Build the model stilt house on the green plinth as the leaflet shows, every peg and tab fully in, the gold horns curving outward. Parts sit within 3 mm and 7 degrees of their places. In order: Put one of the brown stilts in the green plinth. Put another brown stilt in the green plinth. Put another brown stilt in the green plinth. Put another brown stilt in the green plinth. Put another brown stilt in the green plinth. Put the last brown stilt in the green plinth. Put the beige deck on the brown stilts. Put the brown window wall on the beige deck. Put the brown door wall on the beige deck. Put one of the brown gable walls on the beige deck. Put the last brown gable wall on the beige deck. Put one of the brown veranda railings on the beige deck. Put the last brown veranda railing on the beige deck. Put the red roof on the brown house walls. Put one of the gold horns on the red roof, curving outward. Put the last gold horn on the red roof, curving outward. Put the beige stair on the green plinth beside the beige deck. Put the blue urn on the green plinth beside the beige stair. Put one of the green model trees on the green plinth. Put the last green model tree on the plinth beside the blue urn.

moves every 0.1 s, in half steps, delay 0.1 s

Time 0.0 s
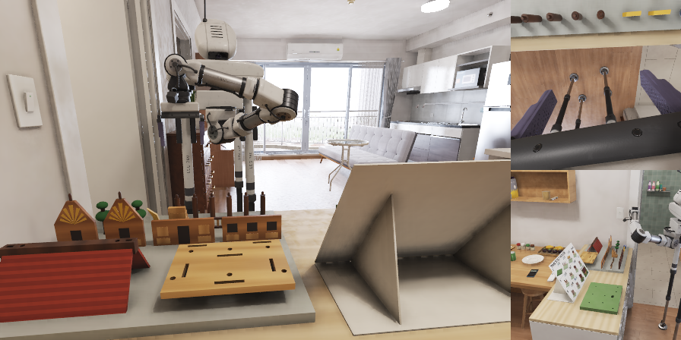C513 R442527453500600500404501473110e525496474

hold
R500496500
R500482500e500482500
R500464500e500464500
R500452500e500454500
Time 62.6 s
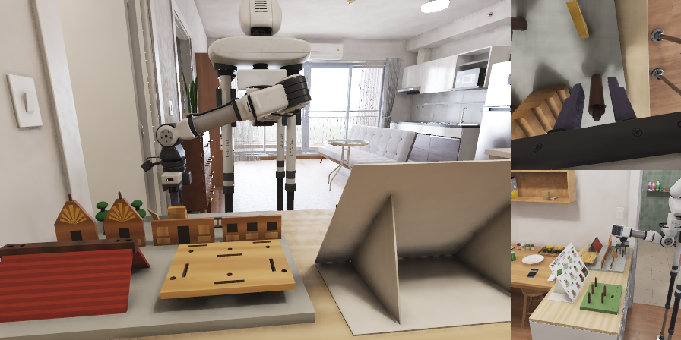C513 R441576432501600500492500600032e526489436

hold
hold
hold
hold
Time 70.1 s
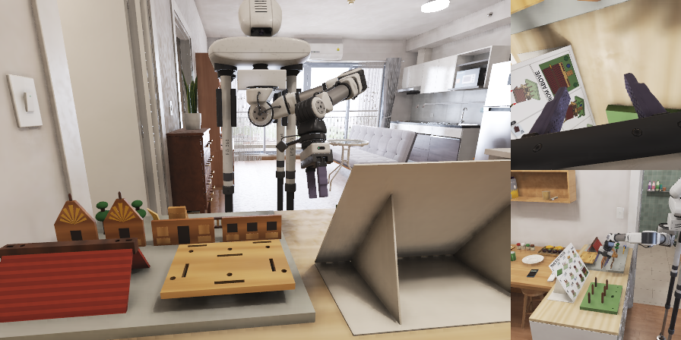C513 R537556404504592462492539592072e589476494

R388498439474500497500
R388498439474500497500
R388496439474500497500
R388496439474500499500e436530407
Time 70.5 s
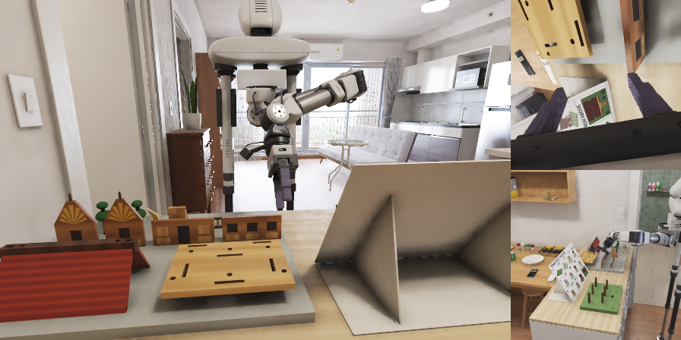C513 R510556390506582443493557582080e577482469

R390498439474500499500e426526411
R396504444476500497500e421532417
R406512450478500497500e421536427
R435530465484500497500e444538450
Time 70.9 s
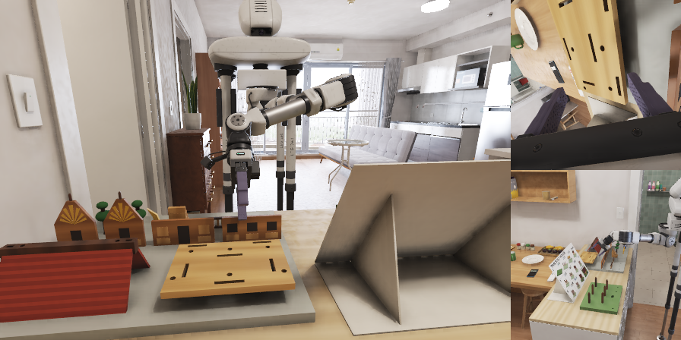C513 R490555379507572431494569572080e565487455

R469542483492500500500e469534473
R492530494
hold
hold
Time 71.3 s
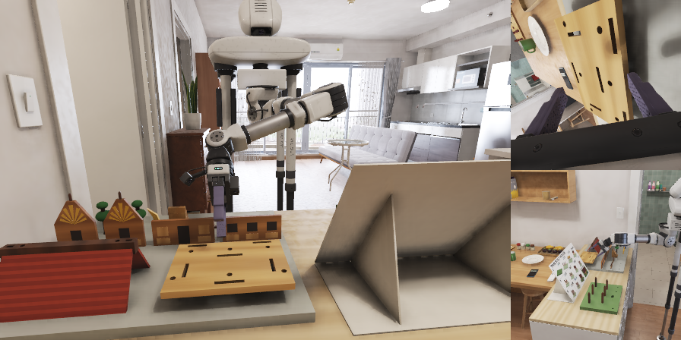C513 R481562374507567426494575566080e556493447

hold
R500518494498502500500
R500534488
R501538480
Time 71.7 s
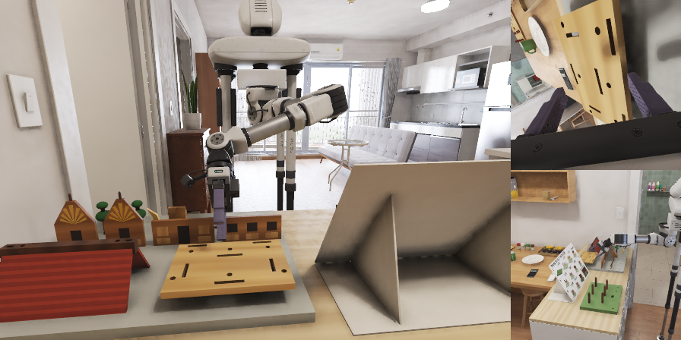C513 R481564373507566425495575566080e556494447

R501532474
R503526472
R503520478
R500510488
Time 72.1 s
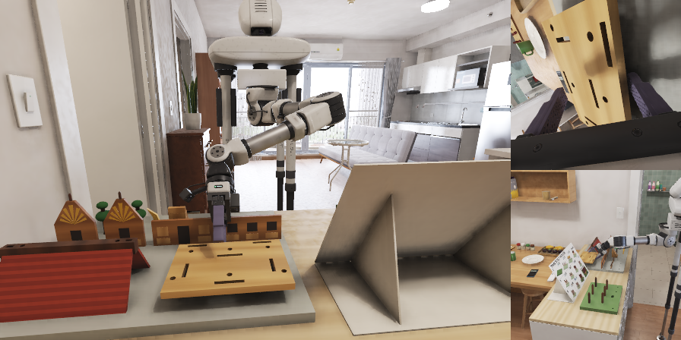C513 R481571367507566425495575566080e554500446

R500504496
hold
R500500500498500500460
R500500500498500500460
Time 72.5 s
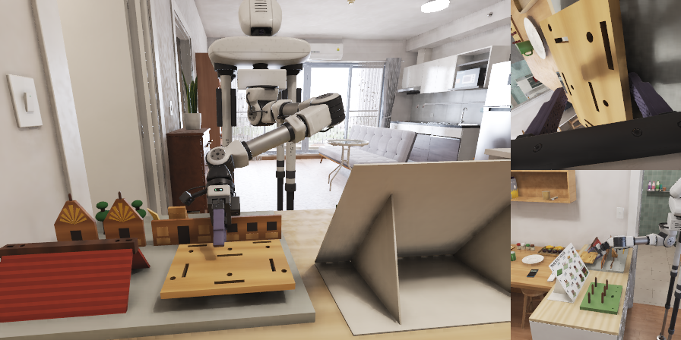C513 R481572367507566425495575565080e554501446

R500500500500500500460
R500500500500500500460
R500500500500500500460
R500500502500500500460
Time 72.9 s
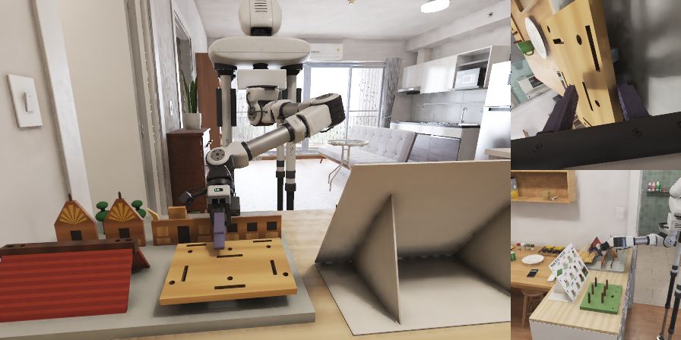C513 R481572367507565425495576565042e554501446

R500500500500500500465
hold
hold
hold
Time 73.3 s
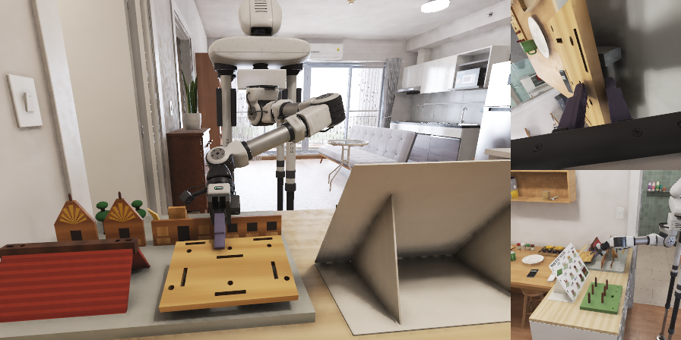C513 R481571367507564423495577564026e554501446

R500498498494500500500
R500488494482500497500e500502500
R502482490476500497500e500502500
R502476492474500497500
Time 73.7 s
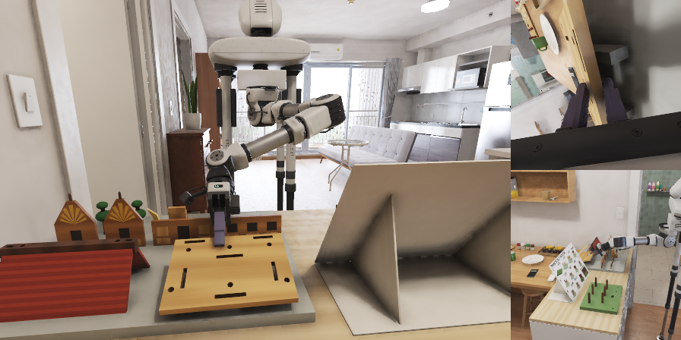C513 R481568366508553416496585553017e555502446

R500470498472500497500
R500466506472500497500
R498456512470500497500
R499452518468500497500
